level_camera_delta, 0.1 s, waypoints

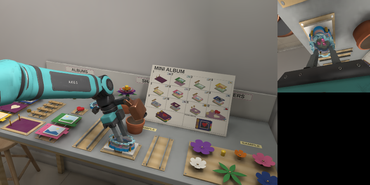R -44 530 751, 40 91 -13, 31 0 95, 36. Camera 595, 2 40 92, 100 -5 0

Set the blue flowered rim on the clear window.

R500514500500499499501
